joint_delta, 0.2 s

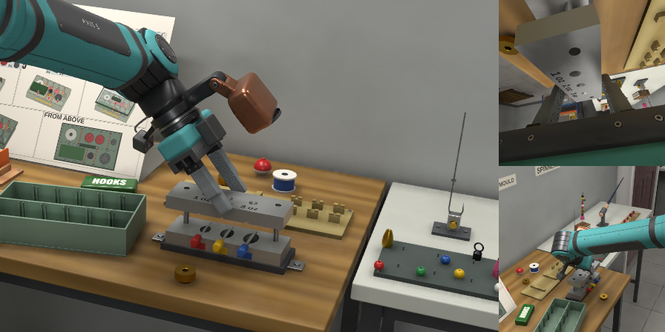R joints -18 -3 116 -42 70 102, 624 38 94, 24 -58 -78, 93 37 0, 56. Camera -188 -631 581, 73 57 -39, 64 -77 6

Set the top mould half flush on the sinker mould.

R500503509496491510490
